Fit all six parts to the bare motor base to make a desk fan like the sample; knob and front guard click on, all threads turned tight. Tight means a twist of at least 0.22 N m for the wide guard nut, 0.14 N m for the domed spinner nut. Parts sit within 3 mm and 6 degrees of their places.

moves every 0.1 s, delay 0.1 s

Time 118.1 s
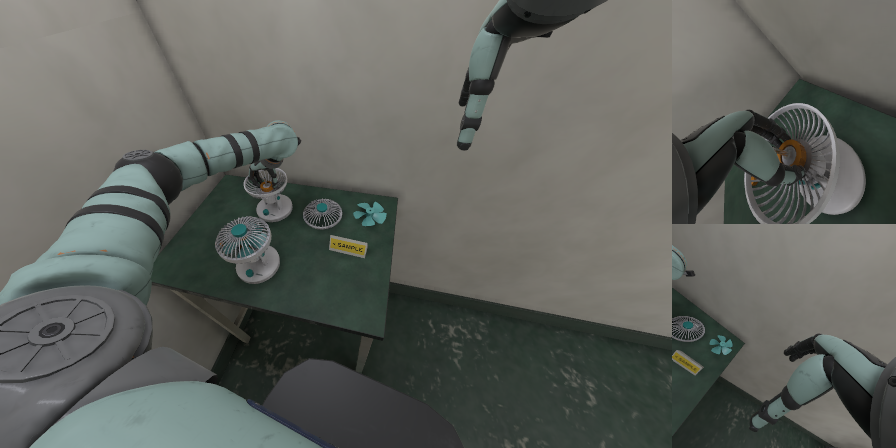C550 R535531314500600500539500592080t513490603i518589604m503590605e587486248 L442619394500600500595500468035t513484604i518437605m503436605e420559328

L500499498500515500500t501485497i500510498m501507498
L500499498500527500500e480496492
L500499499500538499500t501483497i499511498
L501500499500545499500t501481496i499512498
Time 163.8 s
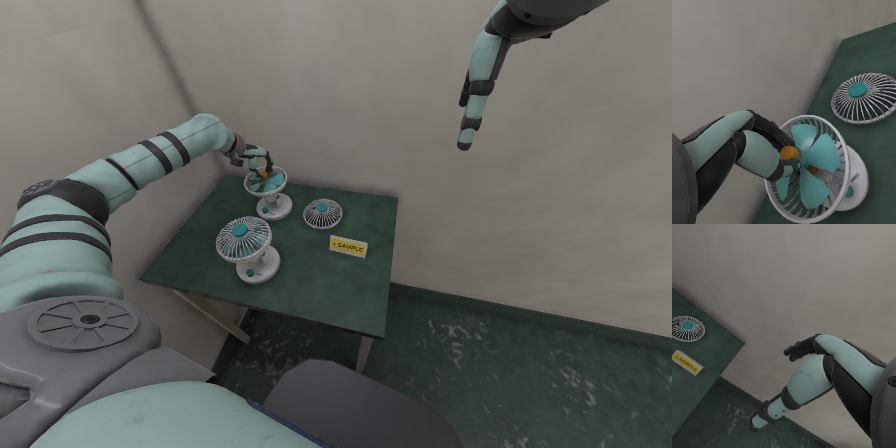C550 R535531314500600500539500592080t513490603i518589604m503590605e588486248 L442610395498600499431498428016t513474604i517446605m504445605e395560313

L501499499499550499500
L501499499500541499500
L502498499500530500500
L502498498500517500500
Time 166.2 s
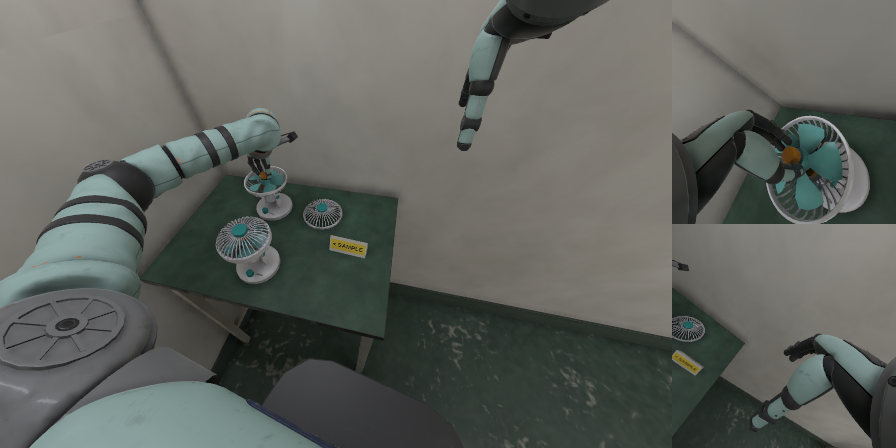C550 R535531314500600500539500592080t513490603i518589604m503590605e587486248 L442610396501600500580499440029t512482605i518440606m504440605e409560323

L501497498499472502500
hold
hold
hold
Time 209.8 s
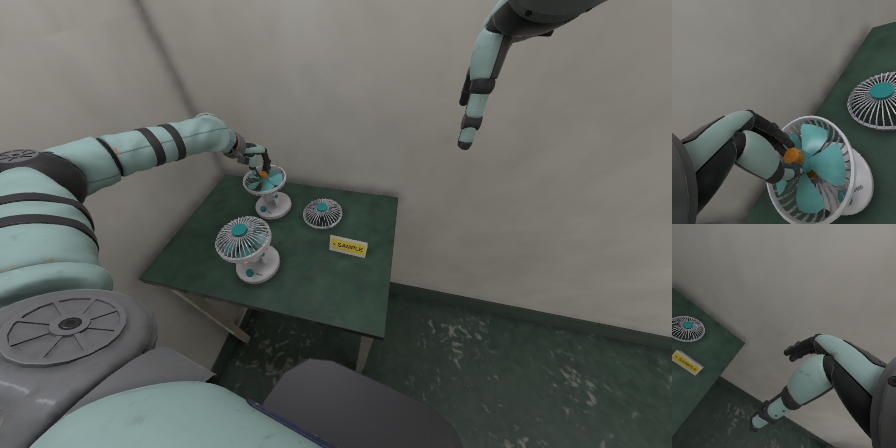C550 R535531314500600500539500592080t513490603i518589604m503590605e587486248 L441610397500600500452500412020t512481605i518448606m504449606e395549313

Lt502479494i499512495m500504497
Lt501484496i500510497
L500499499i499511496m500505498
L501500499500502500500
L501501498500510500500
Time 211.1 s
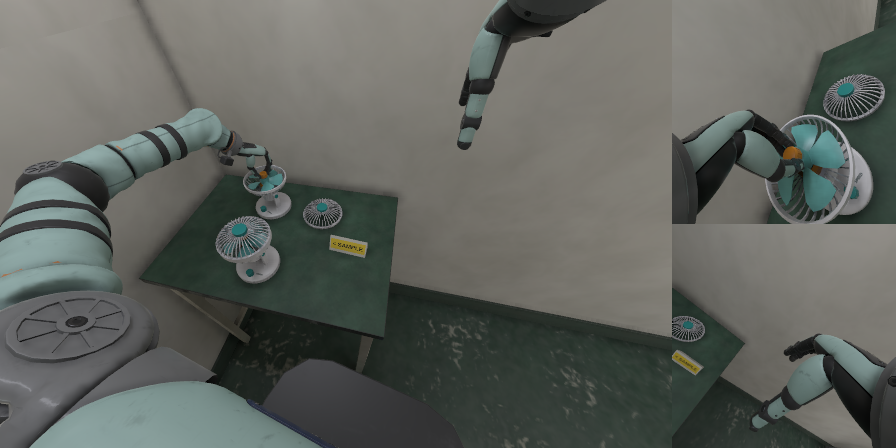C550 R535531314500600500539500592080t513490603i518589604m503590605e587486249 L441610397500600500423500436015t516477604i517448606m504450605e398555316

L501501498
Lt495479493
hold
hold
L501501498500499500500
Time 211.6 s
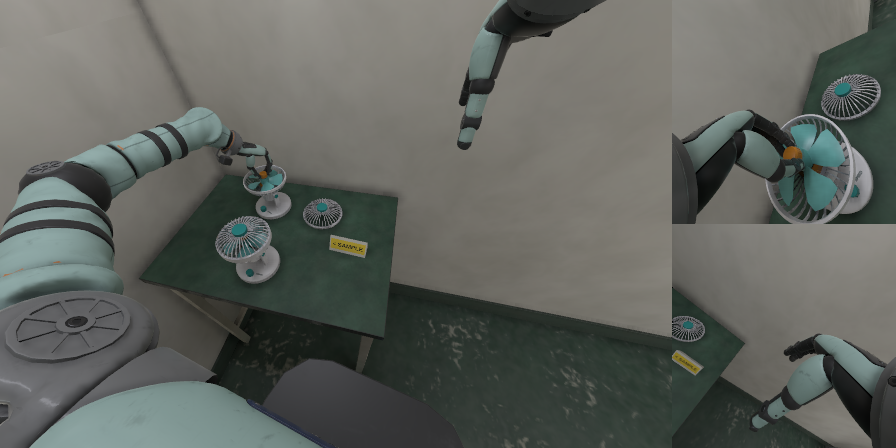C550 R535531314500600500539500592080t513490603i518589604m503590605e587486248 L441610397500600500422500438015t516478604i518449605m504450605e398555316

L501501498500494500500t494479493
L500501498500489500500
L500500499500488500500
L500500499500490500500
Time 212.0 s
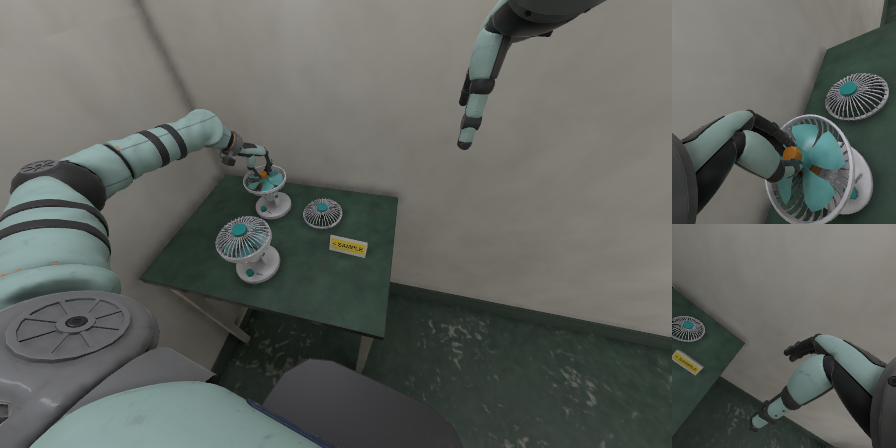C550 R535531314500600500539500592080t513490603i518589604m503590605e587486248 L441610397500600500428500430015t514477604i519449605m504450605e397554315

L500500499500494500500
L500499499500497500500
hold
hold
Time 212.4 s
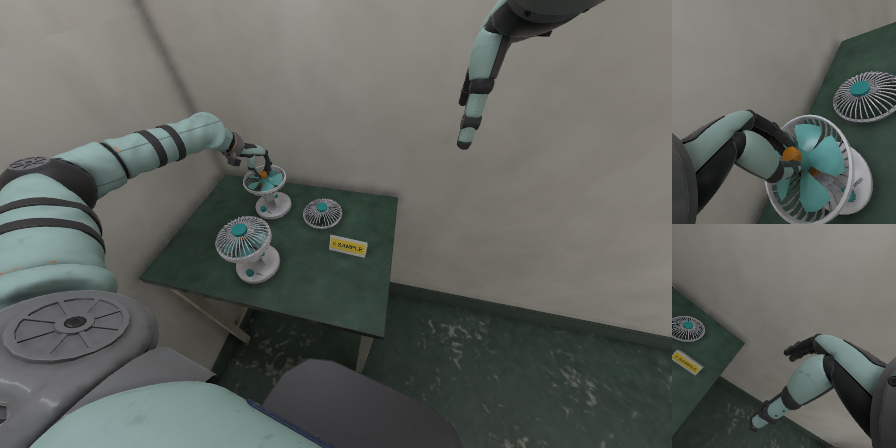C550 R535531314500600500539500592080t513490603i518589604m503590605e587486249 L441610397500600500436500423015t512478604i519449605m504449605e396552315

hold
L500499499t499489497i499507498m500503499
L500498499t500501500i500501500m500501500
L500497499i500499500m500499500
L501495499t500501500i500499500m500498500
L507486497500502500500t499501500i500498500m500497500
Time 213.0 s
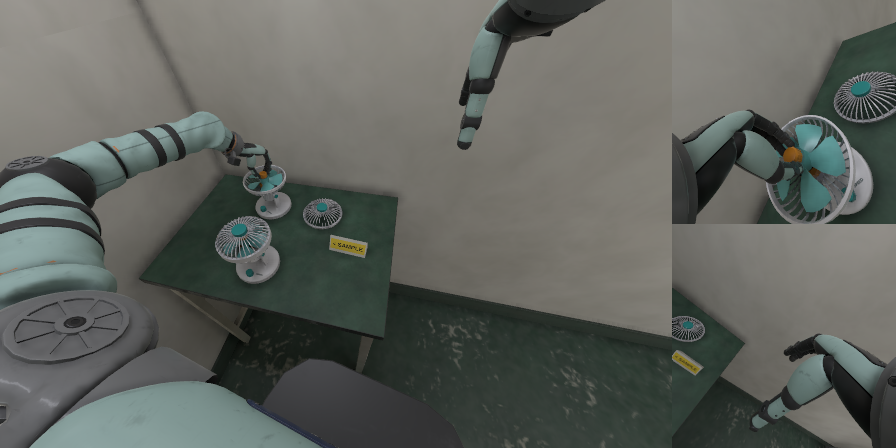C550 R535531314500600500539500592080t513490603i518589604m503590605e587486248 L441610397500600500436500423019t513480605i519448606m504449605e396552314

L516479494500506500500t500502500i500497500m500497500
L525486491500511500500t500507500i500490500m500490500
L532496490500515500500t500512500i499485500m500485500e511504509
L534502490499517500500t500510500i499486500m500486500e514507511
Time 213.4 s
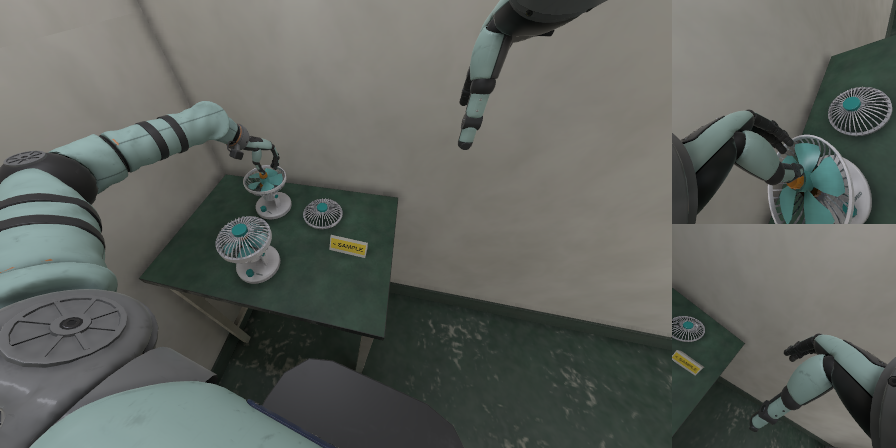C550 R535531314500600500539500592080t513490603i518589604m503590605e587486248 L449605394500600500427500432029t512484605i519442606m504442605e397550315

L533504490500518500500t500506500e514510510
L533506490500517500500e516512511
L533506490500517499500
L533507489500518499500
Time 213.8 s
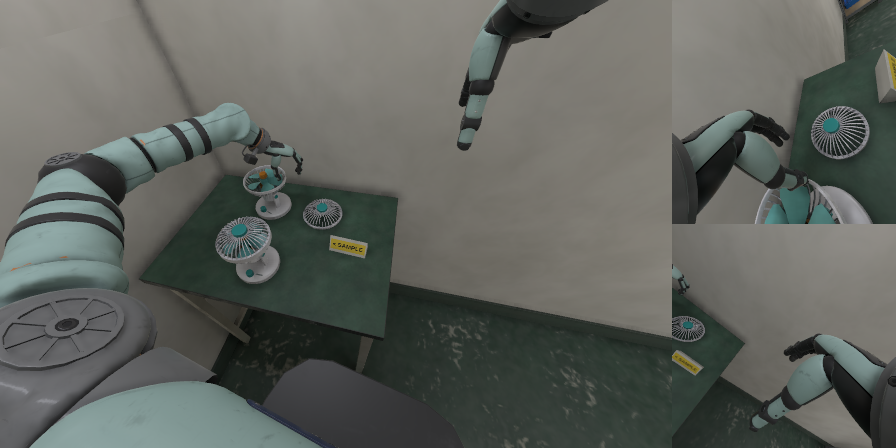C550 R535531314500600500539500592080t513490603i518589604m503590605e587486248 L464608390499600500411499454048t512492605i518430606m504431605e403554319

L533508489500517500500t500499500
L531510490500517500500
L529514491500517500500
L525520492500517500500
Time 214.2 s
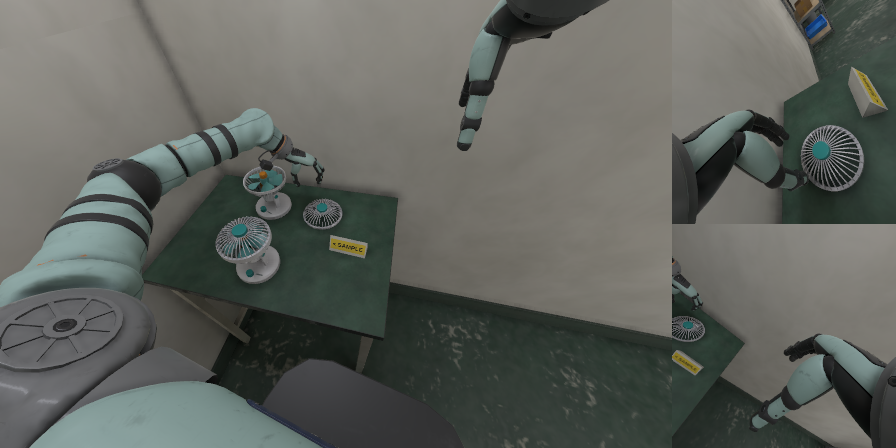C550 R535531314500600500539500592080t513490603i518589604m503590605e587486248 L478613386500600500402500479048t512491605i518430606m504430605e412560324

L519525494500517500500
L511528496500517500500
L504526497500515500500
L501515498501511500500
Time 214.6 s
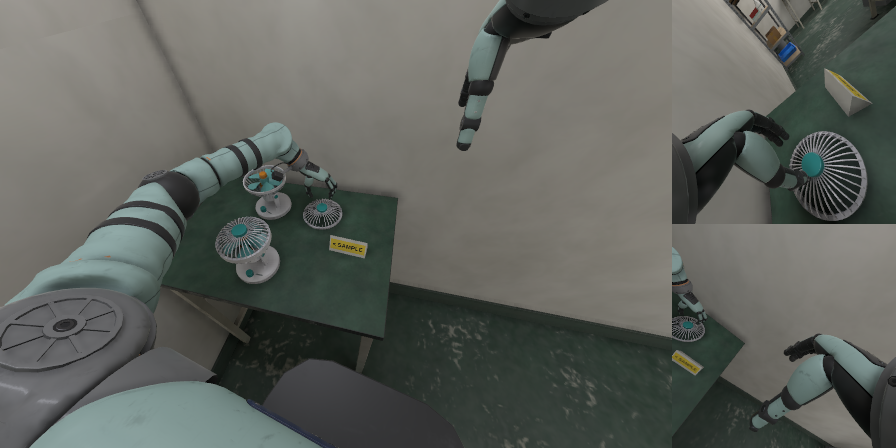C550 R535531314500600500539500592080t513490603i518589604m503590605e587486248 L485625384500600499400500506048t512491605i518430606m504430605e423568327

L500504498501507500500
hold
hold
L501498499500500501500
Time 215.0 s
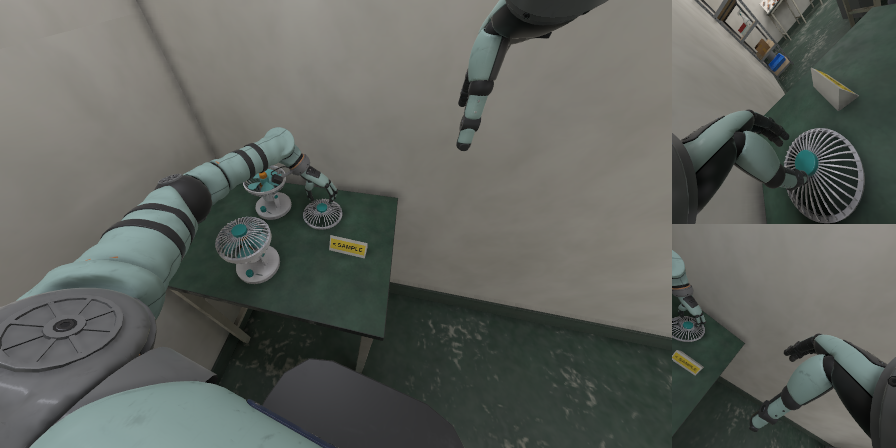C550 R535531314500600500539500592080t513490603i518589604m503590605e587486248 L485628384500600500401501515048t512491605i518430606m504430605e428571327

L501498499
hold
L500499498
L499508499
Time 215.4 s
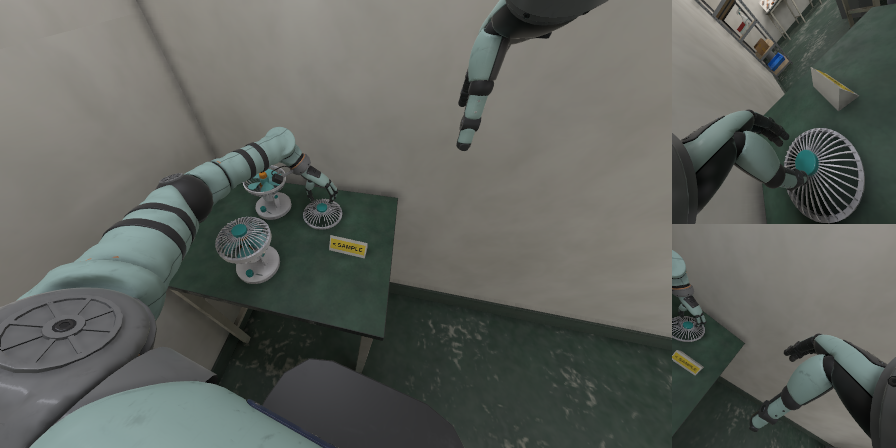C550 R535531314500600500539500592080t513490603i518589604m503590605e587486248 L485628384500600499401500515048t512491605i518430606m504430605e428571327

L499516499
L500518499501500500500
L501515498
L500507498
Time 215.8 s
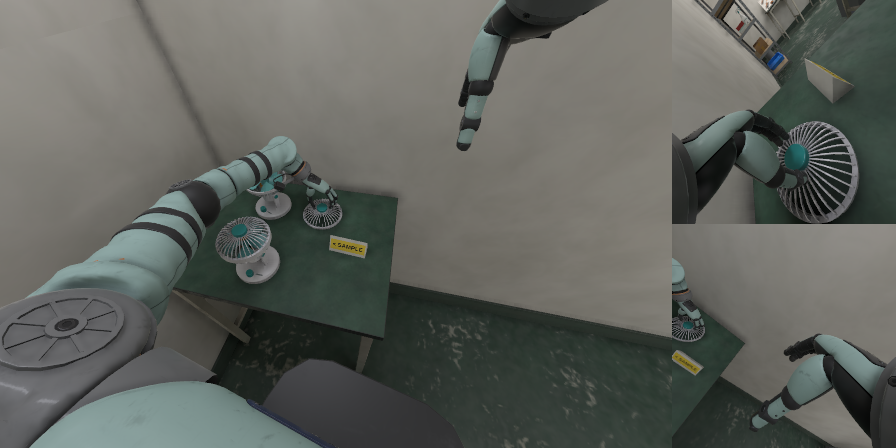C550 R535531314500600500539500592080t513490603i518589604m503590605e587486248 L484635384500600500401500515048t512491605i518430606m504430605e431574327

hold
hold
L501498499t500497500i500502500m500503500
Lt500495500i500504500m500505500
Li500504500m500505500
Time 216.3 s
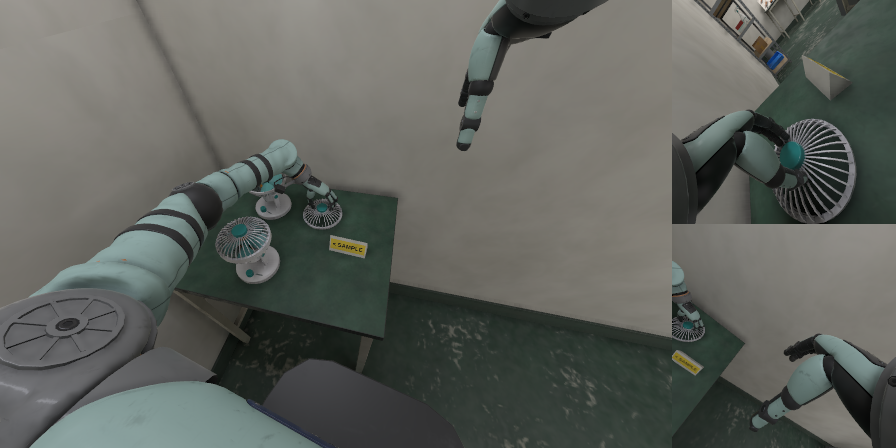C550 R535531314500600500539500592080t513490603i518589604m503590605e587486248 L484637384500600500401500515047t512490605i518430606m504431605e432575327

L500498498t500496500i500505500m500505500
Lt500496500i500505500m500505500
Lt500496500i500506500m500505500
Lt500496500i500506500m500505500
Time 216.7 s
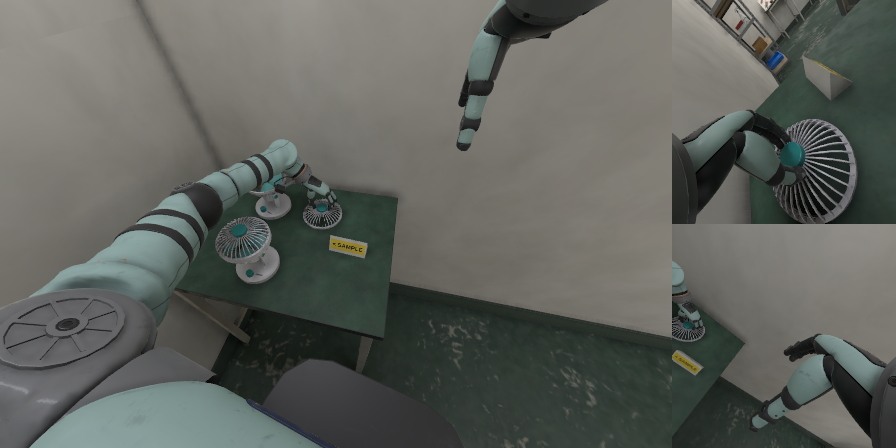C550 R535531314500600500539500592080t513490603i518589604m503590605e587486248 L484637384500600500401500515036t512485605i518436606m504436605e432575327

Lt500495500i500506500m500505500
Lt500500499i500502500m500506500
Lt500501500m500506500
Lt501494499i500506499m500502499
Lt501484497i499510497m500503498
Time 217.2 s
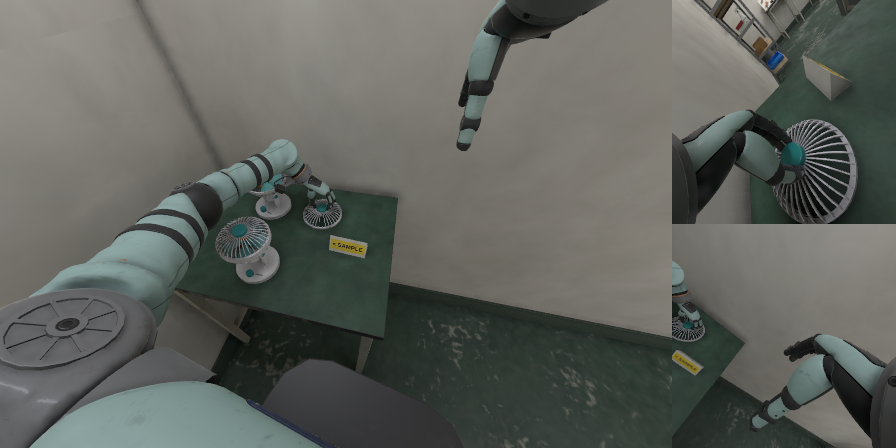C550 R535531314500600500539500592080t513490603i518589604m503590605e587486248 L484637384500600500401500515031t512485605i518441606m504442606e432575327

Lt502476494i499514496m500505498
Lt502477494i499514496m500506498
L500496499500499500500
L501482499500497500500e491490502
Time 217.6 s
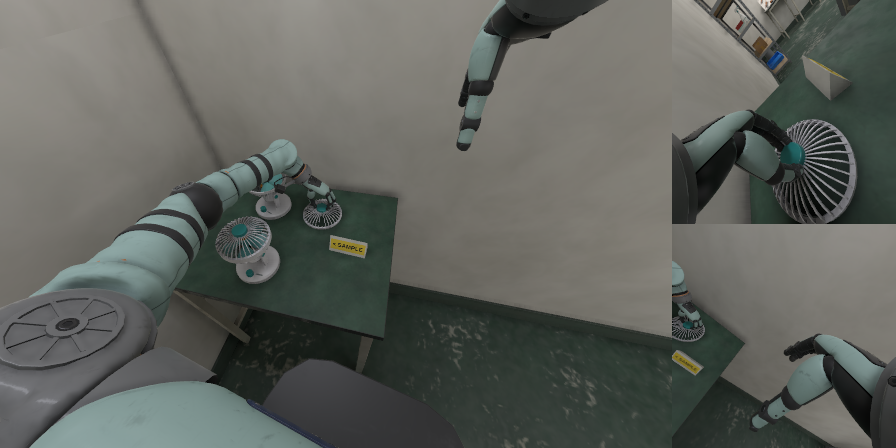C550 R535531314500600500539500592080t513490603i518589604m503590605e587486248 L484637384500600500401500515027t512482604i518442606m503442605e432575327

L501465498500494500500i499515496e482481502
L500455498500490500500e477477500
L499450498500487500500
L495449499500486500500
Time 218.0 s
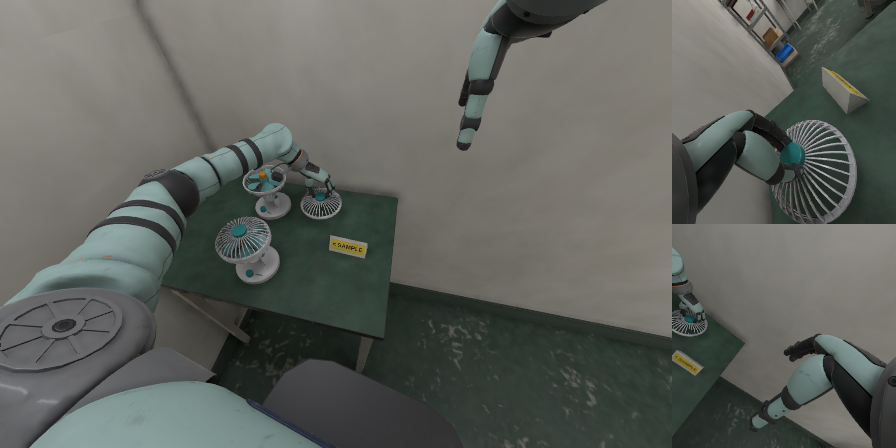C550 R535531314500600500539500592080t513490603i518589604m503590605e587486248 L484621384499600500400499502027t512482605i517442606m503442605e424568327

L490450501500486500500
L480457504499486499500
L469464507499486499500
L461472509500486500500
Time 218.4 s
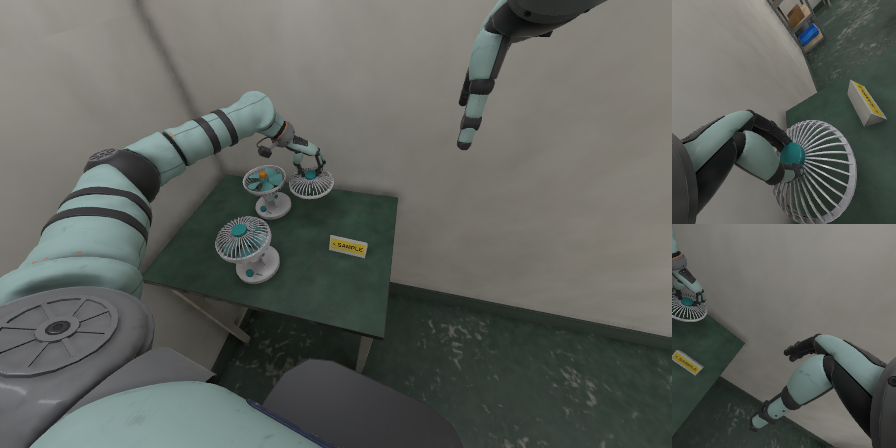C550 R535531314500600500539500592080t513490603i518589604m503590605e587486248 L477602386500600500402500480027t512482605i517442606m503442605e413556325

L457480510500486500500
L455485510500486500500
L454488510500486500500e484488489
L454493510500486500500
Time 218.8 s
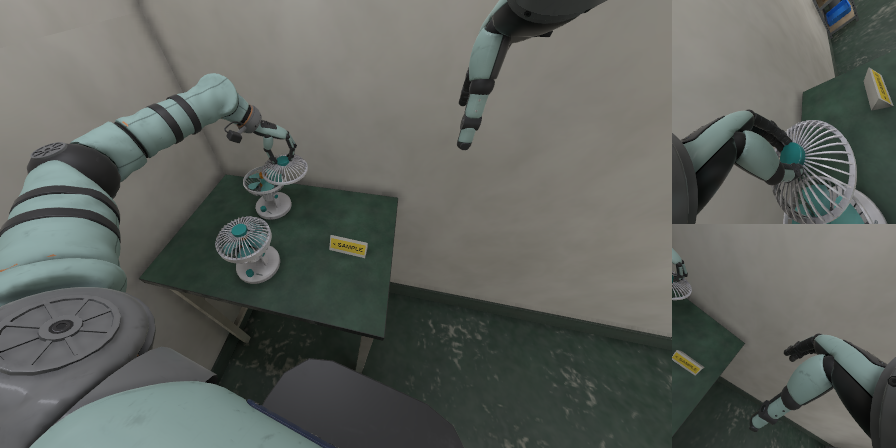C550 R535531314500600500539500592080t513490603i518589604m503590605e587486248 L458594392500600500409500459027t512482605i517442606m503442605e403550320

L457501510500486501500
L471516506500487501500
L486525503500489500500
L495518500500491500500
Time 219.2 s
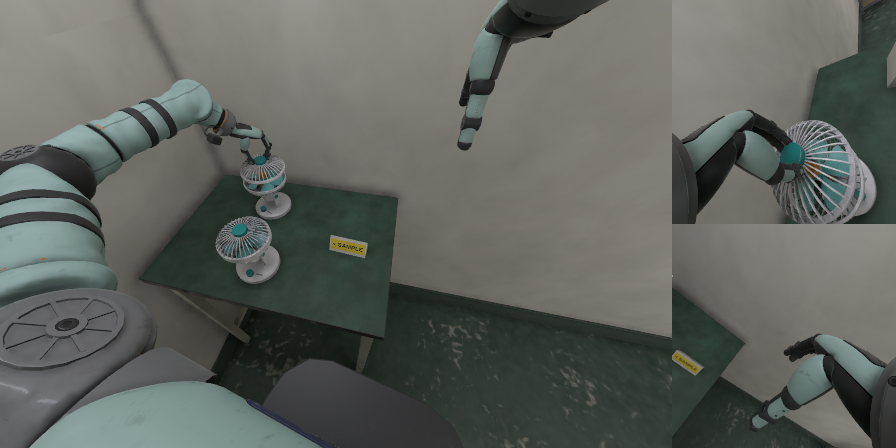C550 R535531314500600500539500592080t513490603i518589604m503590605e587486248 L442598396500600500419500441027t512482605i517442606m503442605e398548316

L500505499501493500500
hold
hold
L500498498
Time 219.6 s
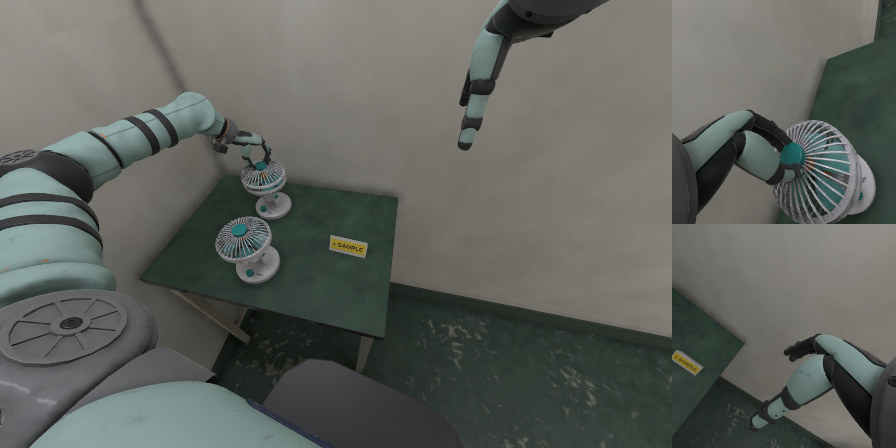C550 R535531314500600500539500592080t513490603i518589604m503590605e587486248 L441602396501600500424501435027t512482605i517442606m503442605e397549315

hold
L500499499
L500501499499500500500t501479494
L500504499498500500500
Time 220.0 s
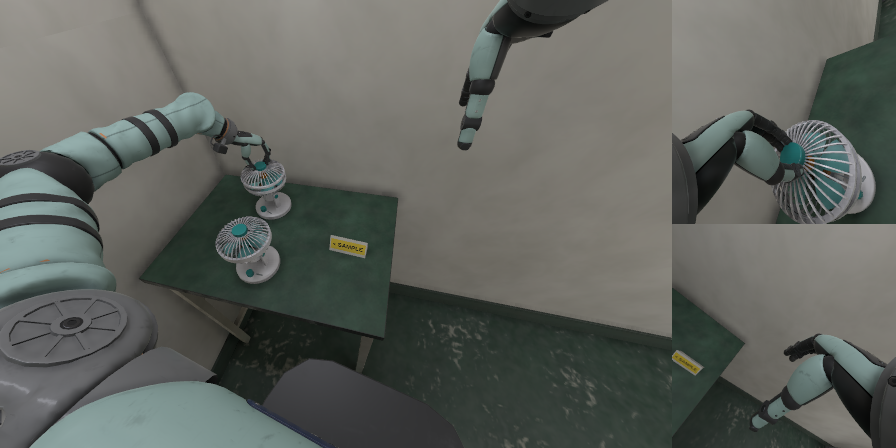C550 R535531314500600500539500592080t513490603i518589604m503590605e587486248 L441602396501600500424500435027t512482605i517442606m503442605e397550315

L501504498
L501503498
L500502499
L500501499
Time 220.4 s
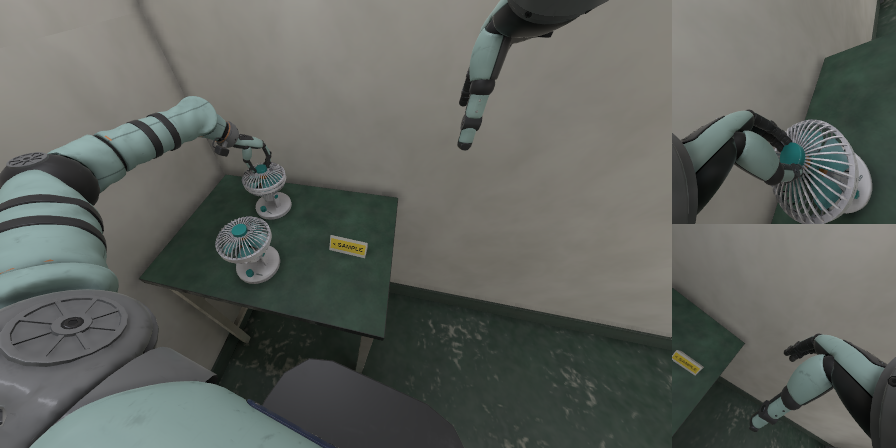C550 R535531314500600500539500592080t513490603i518589604m503590605e587486248 L441604396501600498424499435027t512482604i517442606m503441605e397551315

hold
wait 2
L500503499t503472491i500519494m500509497
L500507498t503471490i500520493
L500511498t503470489
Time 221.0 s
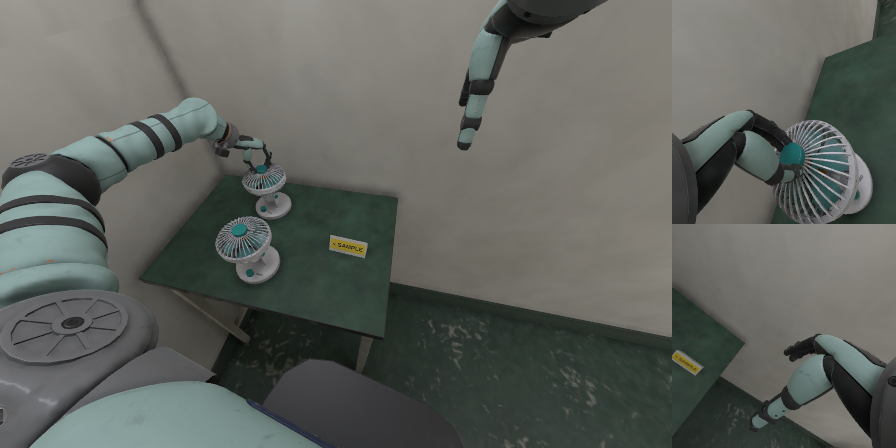C550 R535531314500600500539500592080t513490603i518589604m503590605e587486248 L441605397501600499424500435027t512482604i518442606m503442605e397552316

L500515499i499520493m501509497
hold
L499513499
L499508499
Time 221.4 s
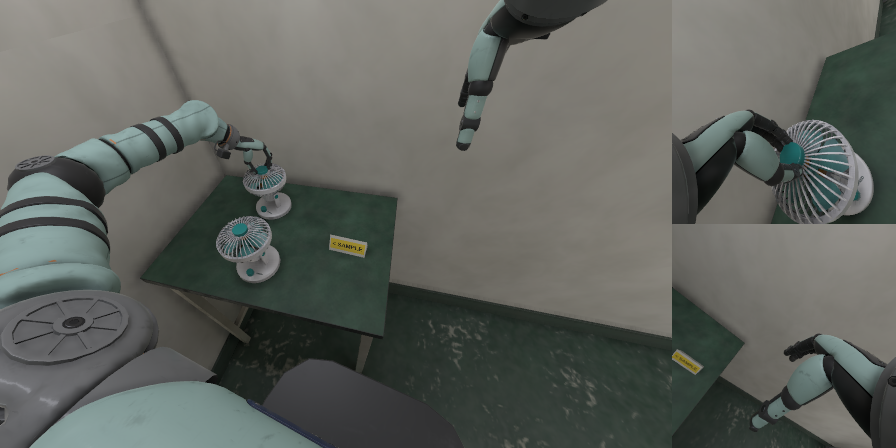C550 R535531315500600500539500592080t513490603i518589604m503590605e587486250 L441605398501600500424501434027t511481604i518442605m503442605e398553317

L499502499
L500499499
L500497498
hold
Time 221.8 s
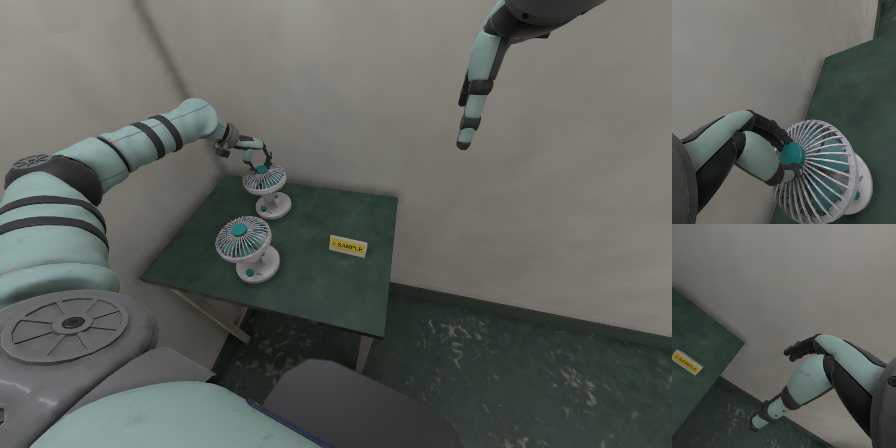C550 R535531315500600499539500592080t513490603i518589604m503590605e587486249 L441605397501600499424500435027t512482604i519442605m504442605e397552316

hold
hold
Lt502484496i499511497m500505498
L500498498t500501500i500501500m500501500
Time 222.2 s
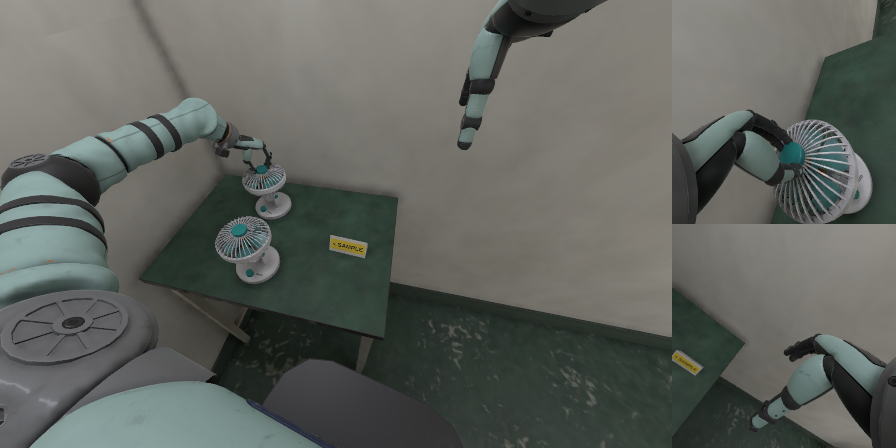C550 R535531314500600500539500592080t513490603i518589604m503590605e587486248 L441605396501600499424500435028t512482604i519441606m503441605e397551315

Li500499500m500499500
Lt500502500i500499500m500499500
L500497498t500502500i500498500m500498500
L500493497t500502500i500498500m500497500
L501481491t500507500i500492500m500491500
L502470483t500511500i499486499m500486500
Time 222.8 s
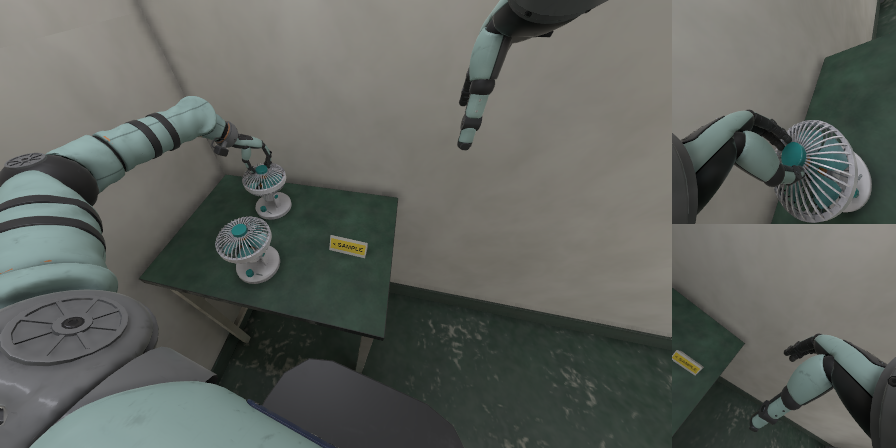C550 R535531314500600500539500592080t513490603i518589604m503590605e587486248 L441603395501600498424499435034t512485604i519438606m503438605e397551315

L503468469501500500500t501513500i499486499m500486500
L503471458m500492500
L503476456500500500500
L503482461t500502500i500499500
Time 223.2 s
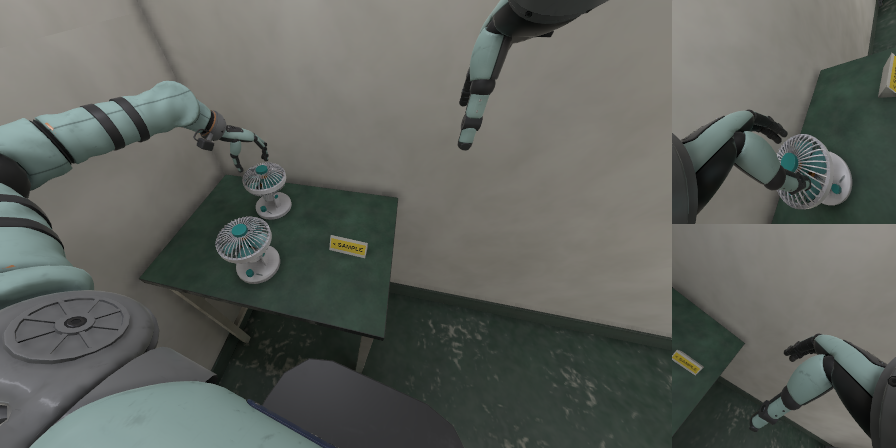C550 R535531314500600500539500592080t513490603i518589604m503590605e587486248 L441591382500600500424500435061t513497605i518424605m503424605e389540306

L503490477
L502496492499501500500
hold
hold
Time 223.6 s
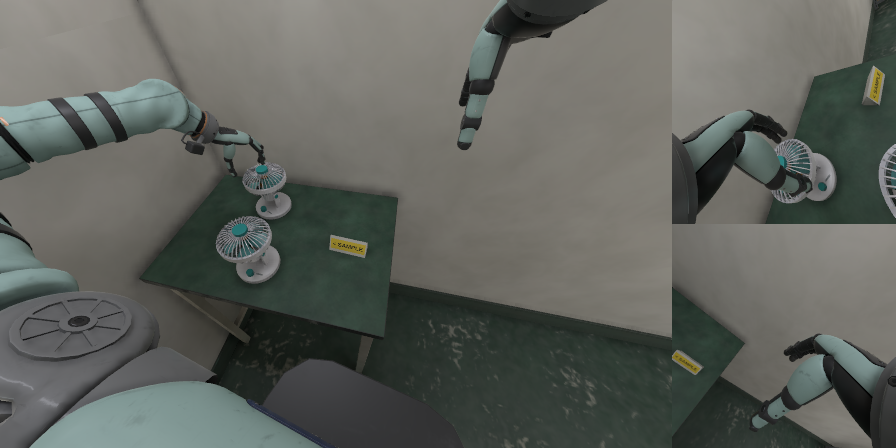C550 R535531314500600500539500592080t513490603i518589604m503590605e587486248 L442587374500600500424500435062t513499604i518423605m503424605e385533299

hold
hold
hold
hold
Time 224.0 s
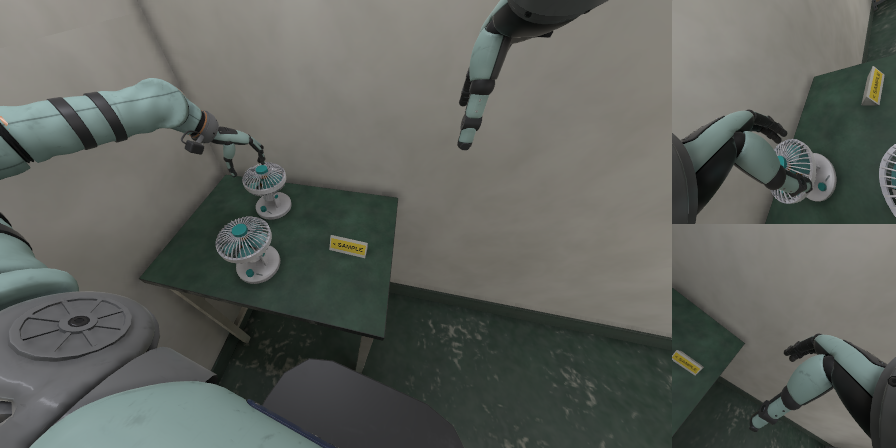C550 R535531314500600500539500592080t513490603i518589604m503590605e587486248 L442587374500600500424500435062t513499605i518423605m503424605e385533299

hold
hold
hold
hold
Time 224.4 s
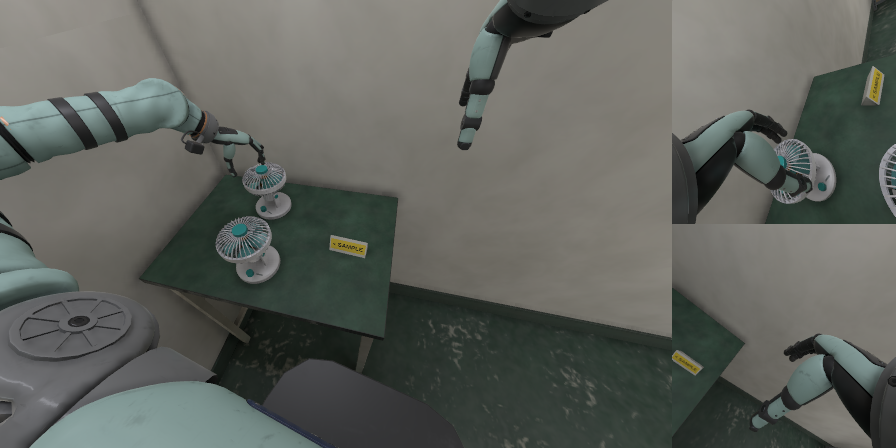C550 R535531314500600500539500592080t513490603i518589604m503590605e587486248 L442587374500600500424500435062t513499605i518423605m503424605e385533299

hold
hold
hold
hold
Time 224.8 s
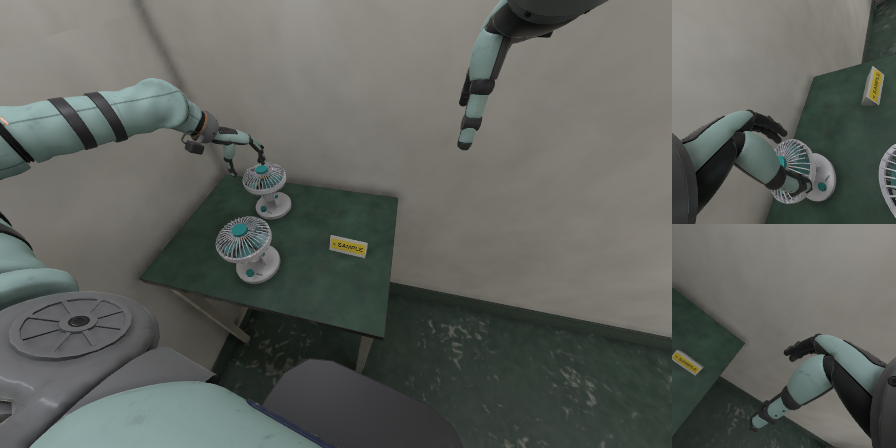C550 R535531314500600500539500592080t513490603i518589604m503590605e587486248 L442587374500600500424500435062t513499605i518423605m503424605e385533299

done
